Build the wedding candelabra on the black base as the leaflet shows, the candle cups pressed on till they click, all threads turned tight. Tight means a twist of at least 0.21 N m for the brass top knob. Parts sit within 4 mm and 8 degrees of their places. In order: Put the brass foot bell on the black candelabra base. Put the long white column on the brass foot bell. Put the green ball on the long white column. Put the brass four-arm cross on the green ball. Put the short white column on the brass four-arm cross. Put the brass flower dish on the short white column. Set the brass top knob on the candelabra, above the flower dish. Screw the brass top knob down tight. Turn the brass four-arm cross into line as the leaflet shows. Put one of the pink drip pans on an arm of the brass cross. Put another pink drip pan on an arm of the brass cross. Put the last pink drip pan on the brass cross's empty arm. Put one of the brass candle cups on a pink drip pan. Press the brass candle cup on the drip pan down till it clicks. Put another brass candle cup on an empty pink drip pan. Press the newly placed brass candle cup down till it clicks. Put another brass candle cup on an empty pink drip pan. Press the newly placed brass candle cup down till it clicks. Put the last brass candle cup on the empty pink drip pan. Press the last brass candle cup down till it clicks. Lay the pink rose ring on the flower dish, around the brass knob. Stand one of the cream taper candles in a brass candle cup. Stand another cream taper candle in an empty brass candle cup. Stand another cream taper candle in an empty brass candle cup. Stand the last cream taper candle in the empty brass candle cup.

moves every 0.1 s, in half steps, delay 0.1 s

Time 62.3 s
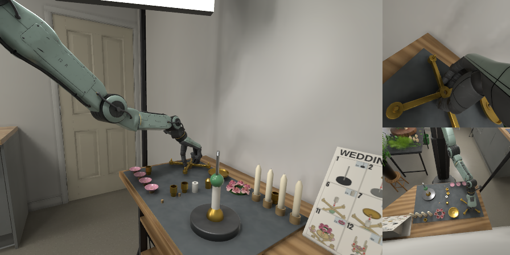C510 R506596512500600500585500553035t520529649i531583650m508583650r487548579e432516425

Rt502526493m499487496r500500496
Rt502526492r500500497
Rt503527492i499486496m499486495r500500497
Rt503528491r500501497
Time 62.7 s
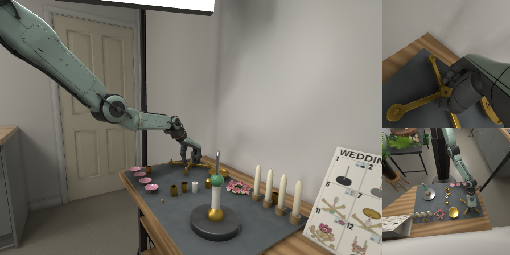C510 R506596512500600500585500553032t520530648i530581650m509582650r487549574e432516425

R500486500t503529491i499485496r500501497
R500466500m499485494r500501497
R502448486t503531490i498484496m498484494r500501497
R505442463t504535487i498483495m498482493
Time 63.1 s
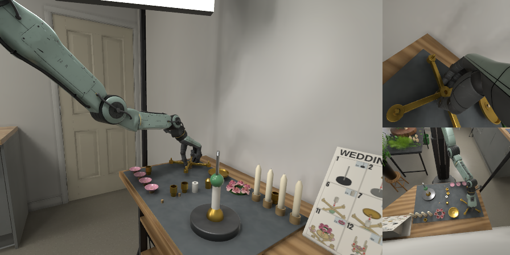C510 R506593512500600500585500553032t520531648i531581650m509582650r487550571e432517425

R509442440500498500500t504536487i498482495r500501498
R515444426r500502499
R515448415500498502500
R517448411500498502500
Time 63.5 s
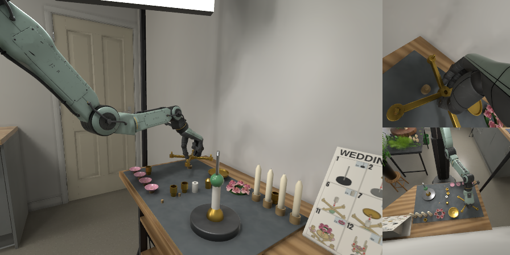C510 R507581500501600501584499554031t520531648i530581650m508581650r487551568e428526414

R517448411498496500500
R517448411
R517448409
R517448409498498502500
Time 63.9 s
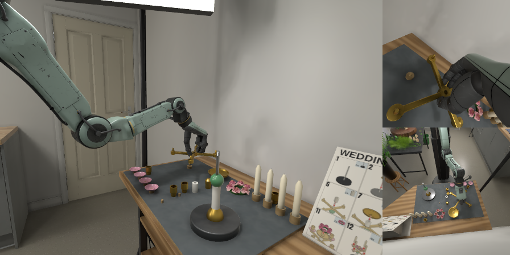C510 R511570481501600501583499556031t520531648i530580650m509581650r487552568e427532403

R517448411
R517448411500498500500
R517448411500498500500
R517446411498498502500
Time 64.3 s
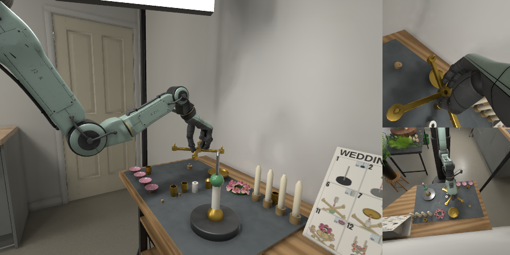C510 R514560461500600501582499557031t520531648i530580650m509581650r487552568e427535394

R517448409498498502500
R517448411498498500500
R517448411498498500500
R519446409
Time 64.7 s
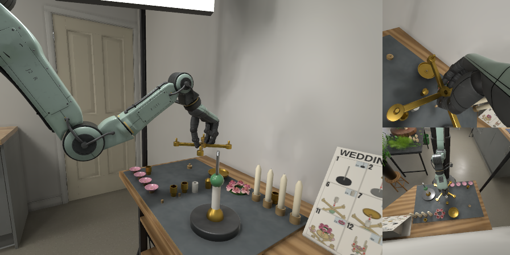C510 R518549442500600501581499558031t520531648i530580650m509581650r487552568e429536387

R519448409498498500500
R519450409498496500500
R518458407500494502500
R520470403500494502500
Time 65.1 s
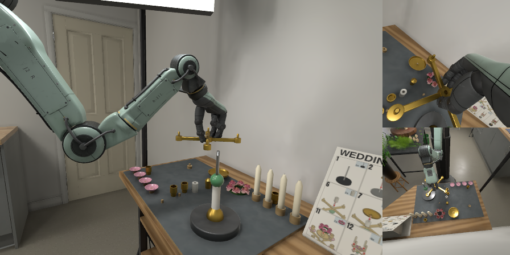C510 R521538422501600500580499560031t520531648i530580650m509581650r487552568e435534381

R524486400498494500500
R528498402498492500500
R526504416500494500500
R520506437500496500500
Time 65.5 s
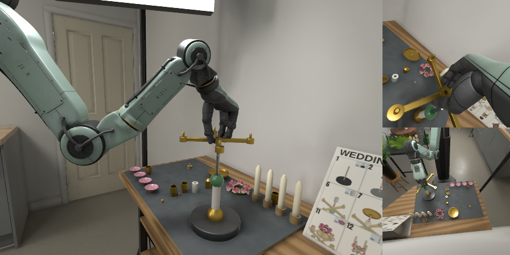C510 R526535400500600501577500564031t520531648i530580650m509581650r487552568e440532371

R513502462498498500500
R506498485
hold
R498498500
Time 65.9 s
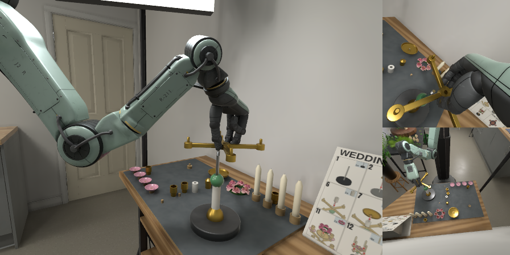C510 R530536391500600501575500566031t520531648i530580650m509581650r487552568e442531367

hold
hold
R488500514500504500500
R477504527500508500500
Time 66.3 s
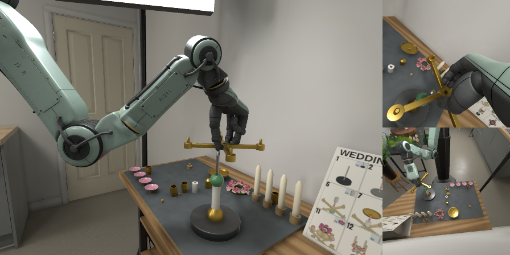C510 R529536391500600500575500566031t520531648i530580650m509581650r487552568e442531367

R481514523500506500500
R489524509
R498542502
R500556500
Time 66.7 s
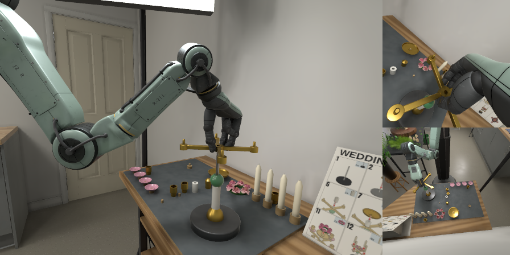C510 R526540395500600500578500563031t520531648i530580650m509581650r487552568e437534369

R500564500
R498562500
R498548500
R498530500
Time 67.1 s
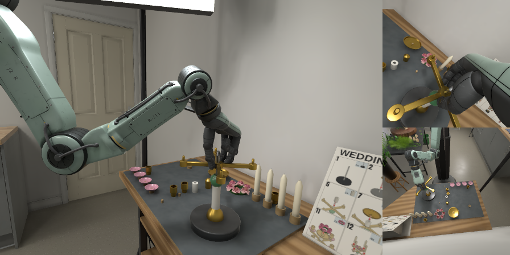C510 R526554395499600500578500563031t520531648i530580650m509581650r487552568e431538369

R500514500
hold
hold
R498500500t502527491i500487496m499487495
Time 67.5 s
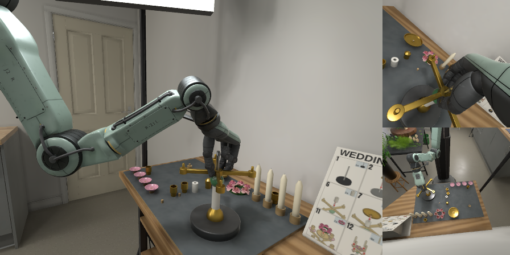C510 R526558395500600500578500563031t520531648i530580650m509581650r487552568e429538369

R498498500t501509498i500495499m499495499
Rt500499500i500501500m499500500
Rm500501500
Ri500501500
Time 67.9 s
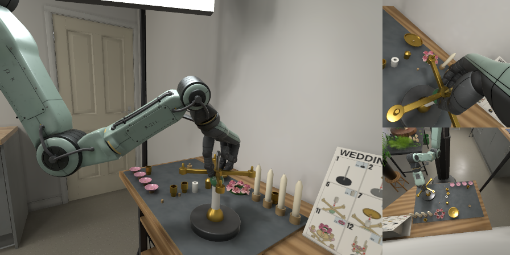C510 R526558395500600500578500563035t519528649i530582650m508582650r487552568e429538369

Rt501500500i500501500m500501500
Rt500498500i500503500m500503500
Rt500494500i500507500m500507500r500498503
Rt500492500i501509500m499509500r500497507
Rt500495500i501504500m499505500r500497508
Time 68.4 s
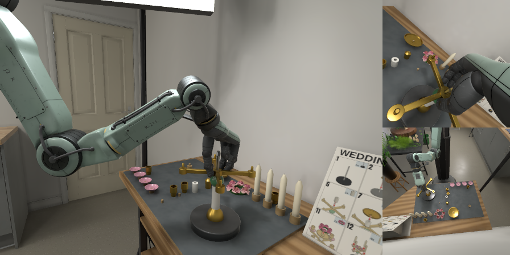C510 R526558395500600500578500563041t519526649i530586650m509586650r487552568e429538369

R500496500t500499500m499500500r500499507
R500478500m500498500r500499505
R496458502t500503500i500498500r500500504
R480458517500492500500t500501500i500499500
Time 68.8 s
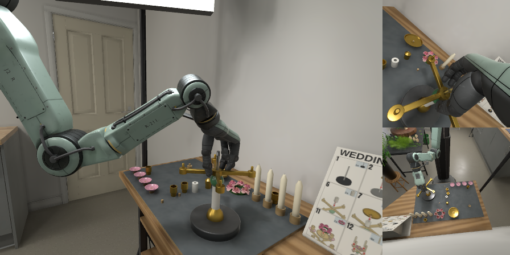C510 R526556395500600500578500563049t519522649i531590650m508590650r487549578e429538369

R460472535500482500500t501510499i499495499m500495499r500500499
R442496552500476500500t500501500i500498500m500498500r500499500
R434518565500472500500t500506499i500496499m500497499r500500499
R439534576500470502500t499498500i501500500m501500500r500500501
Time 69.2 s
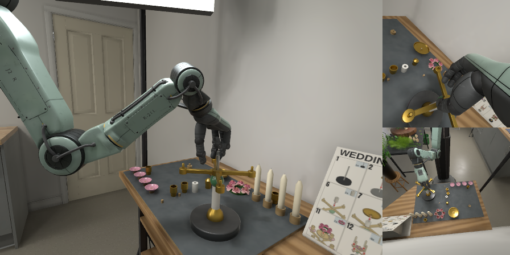C510 R518550402500600500570500571040t520528648i530586650m508587650r487548579e428539370

R456542580500470502500
R478556581500470502500t500497501m500500501
R496564579502468500500i500501500
R506568578502468500500
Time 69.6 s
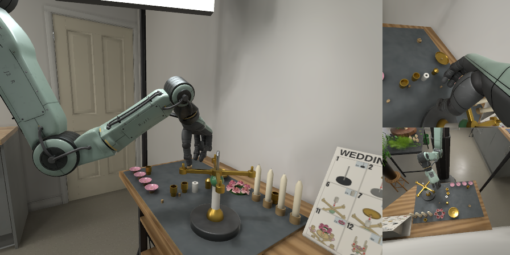C510 R508559419500600499552501585041t519526648i531586650m509587650r487548580e422541375

R508570578502468500500
R509570573502470500500
R509572567502474500500
R508562547502482498500
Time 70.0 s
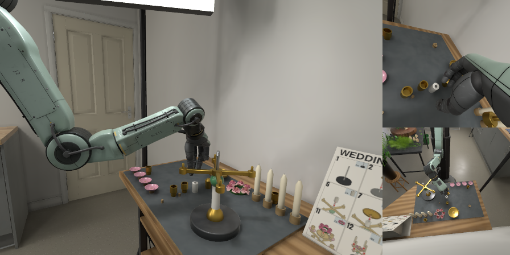C510 R509575436499600499529501596042t519525649i531587650m508587650r487548580e427538380

R505548526
R501526510
hold
hold
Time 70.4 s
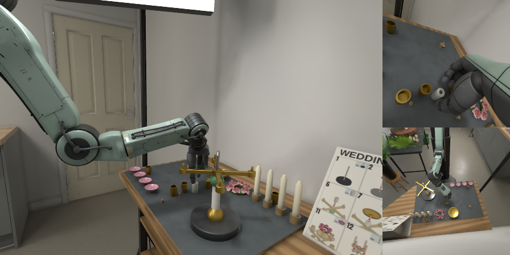C510 R510585444500600500522500598042t519525649i531587650m508587650r487548580e429537382

hold
R504516501
R507532505
R505538507
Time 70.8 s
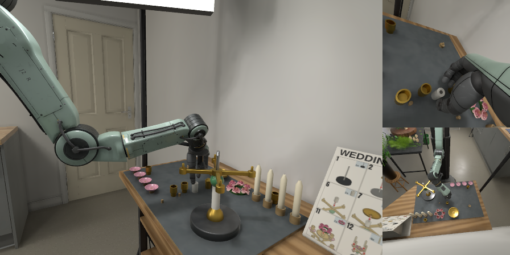C510 R510587444500600500522500598042t519525649i531587650m508587650r487548580e429537382

R503534508t500503500i500499501m500497500
R501522504t500506500i500496501m500494500
R500508502i500495500
R500502500t500505500i500493500m500494500
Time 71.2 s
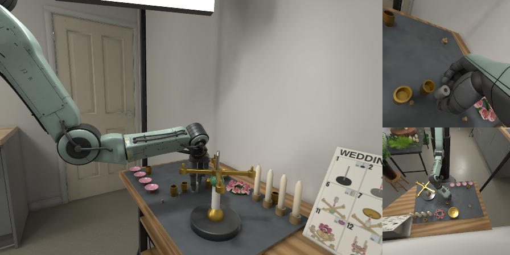C510 R511594445500600500522500598038t520528649i531586650m508584650r487548580e429537383

Rt500505500i500493500m500494500
Rt500505500i500494500m500494500
Rt500505500i500493500m500494500
Rt500505500i500493500m500494500
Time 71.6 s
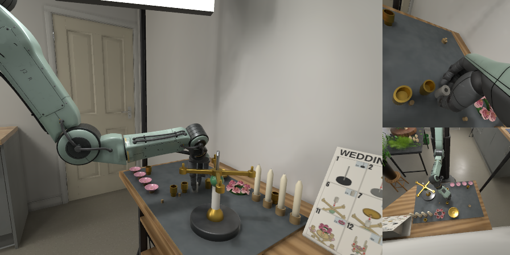C510 R511594445500600500522500598023t520534649i531577650m508576650r487548580e429537383

Rt499500500i500493500m500499500
Rt500505498i499497498m500497498
Rt501513496i498495498m500494497r500500497
Rt502521494i498493497m499491496r500500496
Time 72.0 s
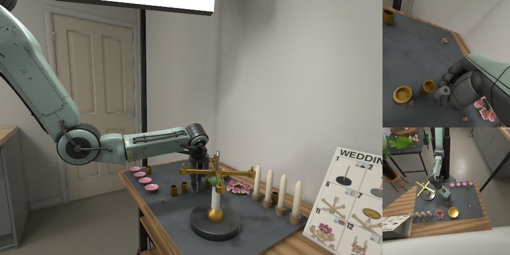C510 R511594445500600500522500598019t519535649i532572651m508573650r487548580e429537383

Ri498491497
Rt502520494i498490496m499490496r500500496
Rt502519494
R500496500r500500497
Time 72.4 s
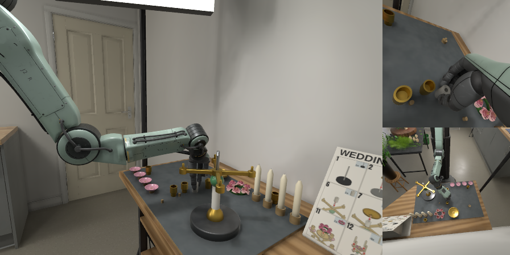C510 R511594445500600500522500598016t520538649i531573650m508573650r487548575e429537383

R500478500i499490497m500491496r500501497
R502456498
R502436486500506500500r500501497
R504422471500514500500
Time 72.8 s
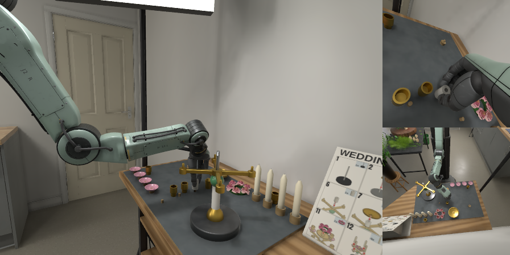C510 R511589445500600500522500598016t520538648i531573650m508572650r487549571e429537383

R507412461500520502500r500501497
R510406454500522502500
R514406450498522502500
R514408448498522502500r499502499
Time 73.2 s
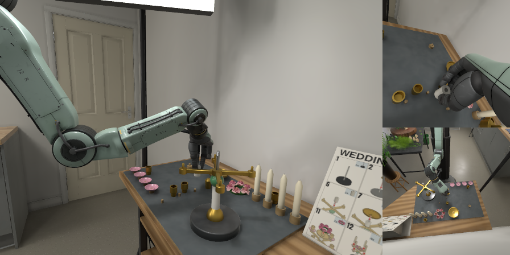C510 R513570437500600501535499594016t520538648i531573650m508572650r487550568e429538380

R517410445498520500500
R519410443500518500500
R520414439500518502500
R524420432498518502500
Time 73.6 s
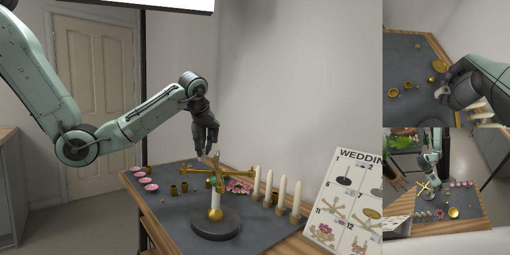C510 R516550425501600501549499587016t520538648i531573650m508572650r486552567e433536378

R529430424498518500500
R532442415498518500500
R537458409500516502500
R539472408500512502500
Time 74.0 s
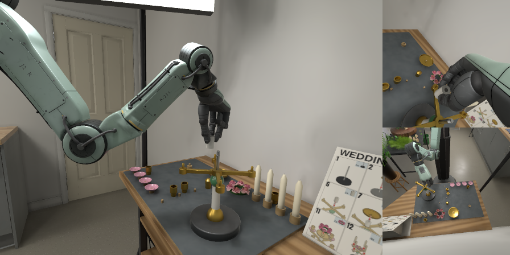C510 R522535408501600500561499579016t520538648i531573650m508572650r486552567e441532373

R533484423498510500500
R523492447498508500500
R511496474
R503498494
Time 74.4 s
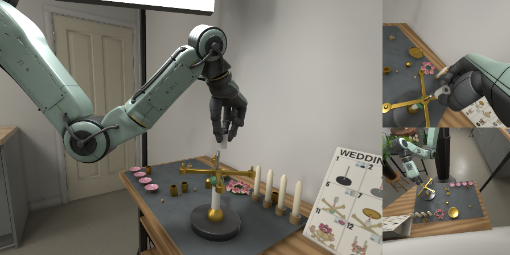C510 R529531391500600501567500574016t520538648i531573650m508572650r486552567e447528366

hold
hold
R487502512
R475506521
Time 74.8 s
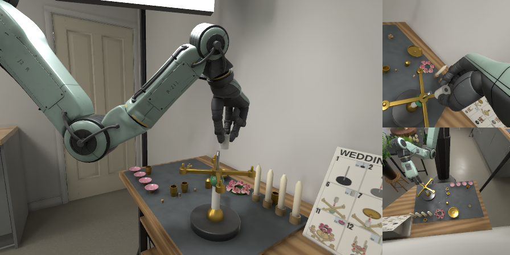C510 R530531391500600500567500574016t520538648i531573650m508572650r486552567e447528366

R478514517
R489524507
R498536502
R500546500
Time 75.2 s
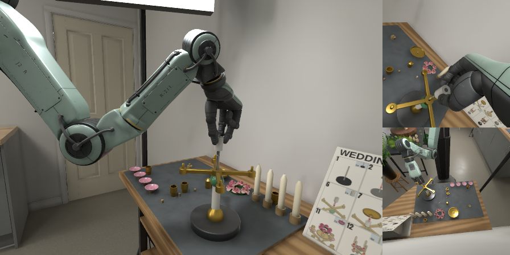C510 R526534394500600500568500574016t520538648i531573650m508572650r486552567e443531367

R500552500
R498552500
R498544500
R500530500
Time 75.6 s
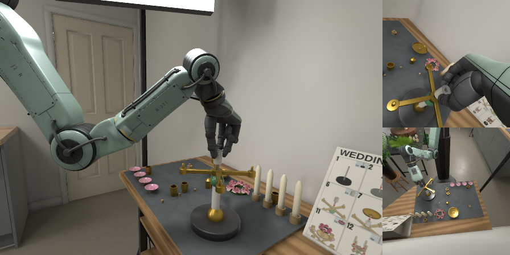C510 R526545394499600500567500574016t520538648i531573650m508572650r486552567e437534367

R500514500
R500504500
hold
hold
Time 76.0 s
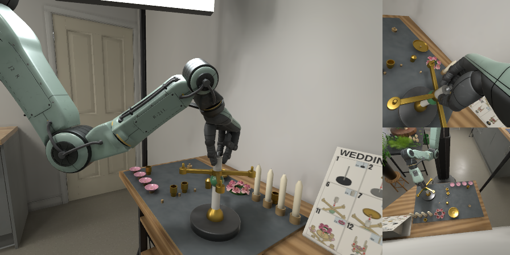C510 R526549394500600500567500574016t520538649i531573650m508572650r486552567e435535367

R500500500t500510497i499495498m500496498
R500498500t501500500i500499500m500499500
Rt500499500i500501500m500501500
Ri500501500
Rt500500499i500501500m500501500
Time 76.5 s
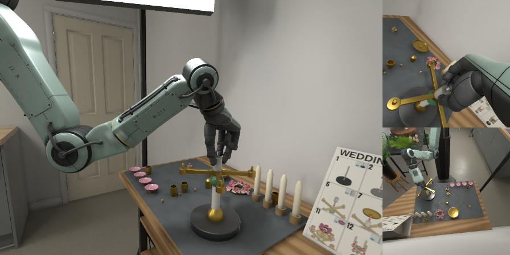C510 R526549394500600500567500574019t520535649i531574650m508573650r486552567e435535367

Rt500499500i500501500m500501500
Rt500496500i500505500m500505500r500500501
Rt500493500i500508499m500510499r500498505
Rt500495500i500506500m500508500r501497508
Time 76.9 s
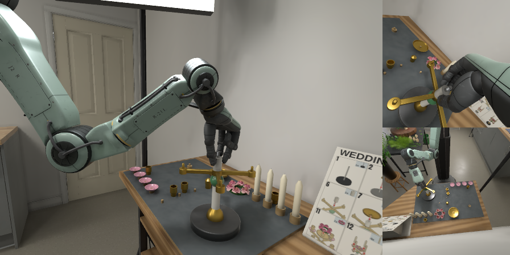C510 R526548394500600500567500574023t520534649i531576650m508576650r486552567e435535367

Rm500504500r501497508
R500498500i499501500r500499506
R500488500r500499505
R500476500t500501500
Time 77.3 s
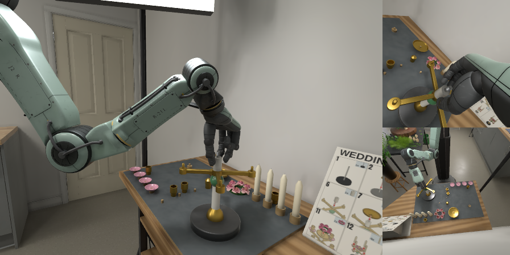C510 R526548394500600500567500574035t520529649i531583650m508583650r487549576e435535367

R498464502
R497458508t500498500i500502500m500502500
R493462527500502500500t500494500i500506500m500506500
R491470543500506500500t500491500i500509500m500509500
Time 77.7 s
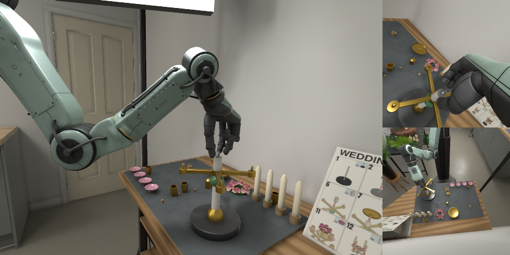C510 R525541395500600500567500574035t520529649i530583650m508584650r487548580e439534368

R493486557500510500500t500489500i500511500m500510500
R494500565500512500500t500489500i500511500m500511500
R498512565500512500500t500489500i500511500m500511500
R504518562500512500500t500489500i500511500m500511500
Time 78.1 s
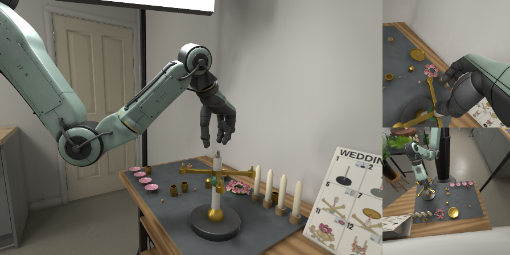C510 R524538406500600500572500569059t520517649i530596650m508595650r487548580e438533373

R507526558500510500500t500488500i500511500m500511500
R511530557500508498500t500488500i500511500m500511500
R515534555500506498500t500488500i500510500m500511500
R515534555500506500500t500489500i500510500m500511500
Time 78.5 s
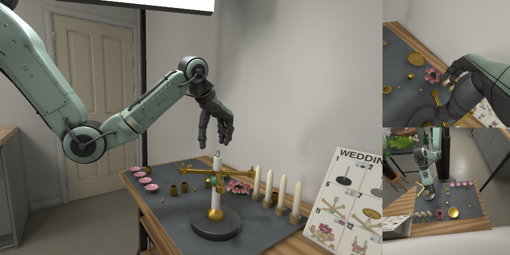C510 R525543420500600500578500563088t520503649i530610650m508610650r487548580e436534379

R515534555502506500500t500490499i500508500m500511499
R515534555502506498500t500492499i500505500m500509500
R517534552t500495499i500505499
R517534552500504498500
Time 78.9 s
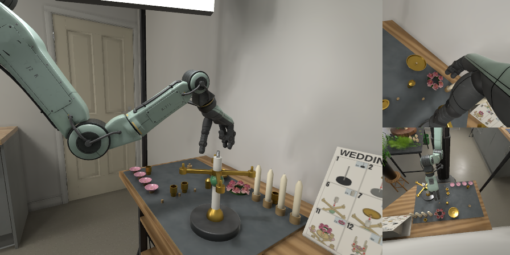C510 R529551432499600500580501559114t519489648i531621650m508624650r487548580e436533384

R515536555500506498500
R515536555502506498500
R515534555502506498500i500501500
R515534553500506500500
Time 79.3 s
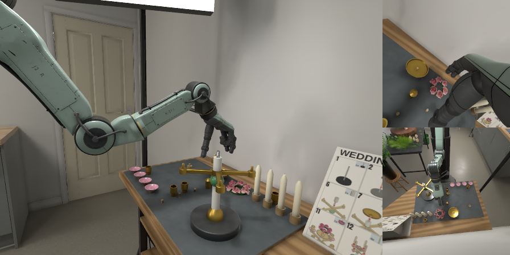C510 R532559444500600499583500556115t519487648i531625649m508626650r487548580e437531390

R515534553500506500500
R517534554502506498500
R517534554502504498500
R517534554502504498500
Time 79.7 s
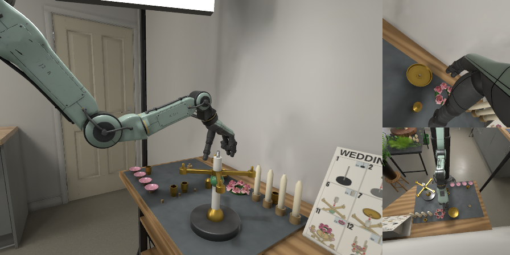C510 R536566456500600499585501553115t519487648i531626649m508626650r487548580e440528396

R517534552500506498500
R515534553500506498500
R515534553502506498500
R515536551502506500500
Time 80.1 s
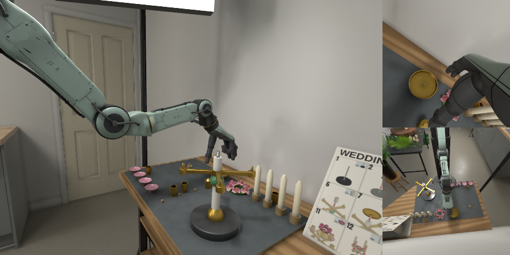C510 R539574468500600499587501549115t519487648i531626649m508626650r487548580e443523403

R512540543
R506540531502502498500
R500534518
R499524508
